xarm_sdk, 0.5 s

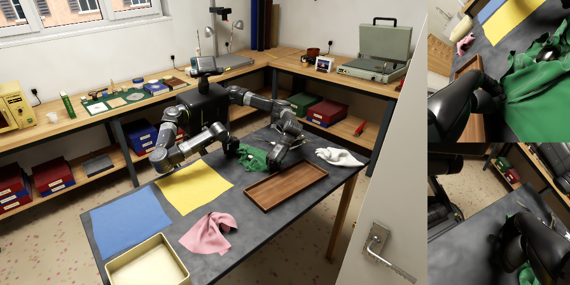R 338 -52 10, 0 0 -100, -32 95 1, 2, tips 18 34 106, 18 57 108, 6 44 69, -10 41 62, -22 40 56. L 594 15 14, 0 -1 -100, 0 100 -1, 0, tips 16 -50 122, 24 -50 124, 6 -49 124, -10 -43 56, -22 -42 51. Base. Camera 1252 -754 823, -70 46 -54, 59 80 -8
right.set_servo_cartesian([337.7, -51.6, 10.2, 179.7, -0.1, -161.3])
right.set_gripper_position(14)
right.move_thumb(17.8, 33.8, 106.1)
right.move_index(18.4, 57.2, 108.3)
right.move_middle(6.4, 43.5, 69.5)
right.move_ring(-10.0, 40.9, 62.0)
right.move_little(-21.6, 39.9, 56.0)
left.set_servo_cartesian([593.7, 14.7, 13.6, -179.7, 0.1, 179.8])
left.set_gripper_position(0)
left.move_thumb(15.8, -49.8, 121.8)
left.move_index(24.4, -50.0, 124.1)
left.move_middle(6.4, -48.8, 123.9)
left.move_ring(-10.2, -43.4, 55.9)
left.move_little(-21.8, -42.0, 51.1)
base.move(0.0, 0.0, 0.0)

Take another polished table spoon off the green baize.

right.set_servo_cartesian([333.5, -64.5, 10.8, 179.6, 0.0, -160.2])
right.set_gripper_position(1)
right.move_thumb(18.4, 36.9, 104.4)
right.move_index(19.6, 53.5, 105.8)
right.move_middle(6.3, 43.7, 69.8)
right.move_ring(-10.0, 40.9, 62.1)
right.move_little(-20.6, 39.6, 55.4)
left.set_servo_cartesian([594.7, 15.8, 5.5, -180.1, 0.1, 179.9])
left.move_thumb(19.7, -75.3, 106.8)
left.move_index(19.9, -37.4, 117.9)
left.move_middle(4.2, -35.6, 115.7)
left.move_ring(-10.6, -42.9, 56.4)
left.move_little(-21.4, -41.9, 51.4)
base.move(-0.1, 0.0, 0.0)
